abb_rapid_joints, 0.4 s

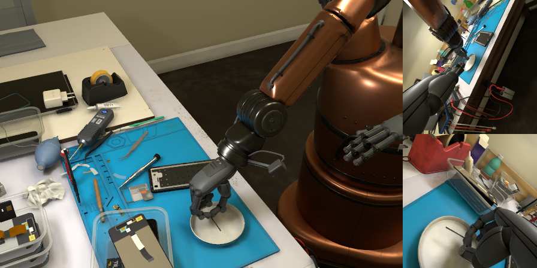R joints -19 67 -56 83 55 7 4, 639 -335 774, 19 9 -98, 62 -78 5, 0, tips 15 34 90, 16 45 91, 5 37 57, -9 35 51. L joints 1 39 23 112 -56 6 0, 486 -44 867, 15 -3 -99, -47 88 -10, 24, tips 46 -87 62, 22 -120 81, 4 -128 85, -15 -121 82. Torso joints 14. Camera 1158 -187 1399, -75 -24 -62, -31 95 0
T_ROB_R: MoveAbsJ [-19.3,67.3,-56.5,83.3,55.5,7.0,3.7], vmax, fine, tool0;
T_ROB_R: g_MoveTo 0.0;
T_ROB_R: Set_thumb [14.7,34.1,89.6];
T_ROB_R: Set_index [16.0,44.8,91.2];
T_ROB_R: Set_middle [5.2,36.5,57.4];
T_ROB_R: Set_ring [-8.7,34.9,51.2];
T_ROB_L: MoveAbsJ [1.3,39.2,23.2,111.9,-56.1,5.7,0.2], vmax, fine, tool0;
T_ROB_L: g_MoveTo 24.5;
T_ROB_L: Set_thumb [46.1,-87.2,62.5];
T_ROB_L: Set_index [22.4,-120.2,81.1];
T_ROB_L: Set_middle [3.9,-128.4,85.4];
T_ROB_L: Set_ring [-15.1,-121.5,82.4];
Set_torso [14.3];

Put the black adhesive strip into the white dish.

T_ROB_R: MoveAbsJ [-17.9,67.8,-54.5,83.0,55.5,5.3,3.2], vmax, fine, tool0;
T_ROB_R: Set_thumb [14.8,34.8,89.8];
T_ROB_R: Set_index [15.6,43.6,90.4];
T_ROB_R: Set_middle [5.1,36.5,57.8];
T_ROB_R: Set_ring [-8.6,34.7,51.4];
T_ROB_L: MoveAbsJ [1.3,39.3,23.2,111.9,-56.1,5.7,0.1], vmax, fine, tool0;
T_ROB_L: g_MoveTo 24.2;
T_ROB_L: Set_thumb [46.8,-87.2,61.7];
T_ROB_L: Set_index [22.3,-120.5,80.8];
T_ROB_L: Set_middle [3.8,-128.4,85.3];
T_ROB_L: Set_ring [-15.2,-121.6,82.3];
